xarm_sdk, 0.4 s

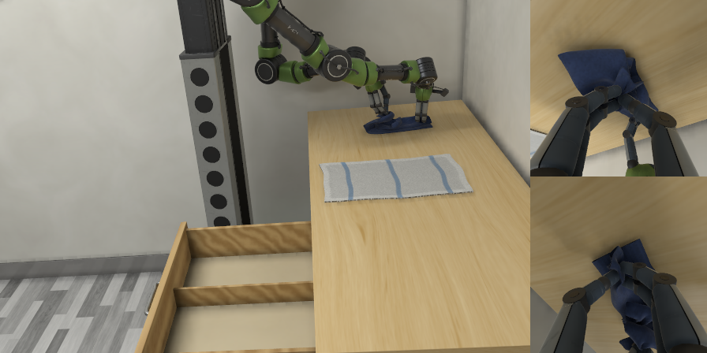R 604 167 810, -5 19 -98, -15 -97 -18, 0, tips 0 -6 145, 12 9 146, -12 9 146. L 472 156 845, 28 -5 -96, 50 86 11, 0, tips 0 8 145, 12 -5 146, -12 -4 147. Base. Camera 455 -1902 1597, -19 88 -43, 98 17 -10
right.set_servo_cartesian([604.4, 166.8, 809.7, -169.3, 4.3, -8.0])
right.set_gripper_position(0)
right.move_thumb(0.0, -6.1, 145.0)
right.move_index(11.5, 8.9, 146.1)
right.move_middle(-11.5, 9.1, 146.1)
left.set_servo_cartesian([471.7, 155.8, 845.1, 173.5, 15.4, 147.8])
left.set_gripper_position(0)
left.move_thumb(0.0, 8.1, 145.2)
left.move_index(11.5, -4.7, 146.3)
left.move_middle(-11.5, -4.4, 146.5)
base.move(0.0, 0.0, 0.0)

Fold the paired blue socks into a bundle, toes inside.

right.set_servo_cartesian([604.5, 166.7, 809.5, -169.3, 4.3, -8.0])
right.set_gripper_position(3)
right.move_thumb(0.0, 10.1, 136.2)
right.move_index(11.5, -4.5, 140.5)
right.move_middle(-11.5, -3.0, 140.9)
left.set_servo_cartesian([491.2, 145.4, 821.2, 173.2, 17.5, 147.8])
left.move_thumb(0.0, -8.2, 136.9)
left.move_index(11.5, 8.3, 139.9)
left.move_middle(-11.5, 7.6, 140.3)
base.move(0.1, 0.1, 0.0)
